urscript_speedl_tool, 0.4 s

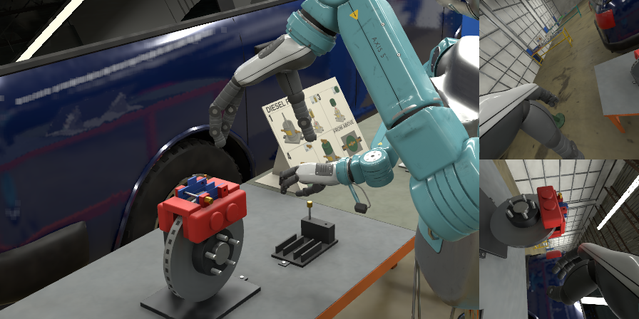R 98 705 1581, -48 66 58, -86 -49 -15, 24, tips 14 27 124, 24 67 126, 6 66 125. L 20 315 894, 0 100 0, 100 0 -7, 96, tips 15 12 123, 21 -106 124, 4 -106 125. Base. Camera 923, -2 36 93, 100 4 0

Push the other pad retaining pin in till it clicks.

speedl(in_tool([-0.100, -0.082, 0.080, 0.54, 0.38, 0.33]), a=5) # right
rq_move(191) # right
set_thumb([0.000, 0.000, 0.000]) # right
set_index([0.000, 0.000, 0.000]) # right
set_middle([0.000, 0.000, 0.000]) # right
speedl(in_tool([0.000, 0.000, 0.000, 0.00, 0.00, 0.00]), a=5) # left
rq_move(0) # left
set_thumb([0.000, 0.000, 0.000]) # left
set_index([0.000, 0.000, 0.000]) # left
set_middle([0.000, 0.000, 0.000]) # left
set_base([0.000, 0.000, 0.000])
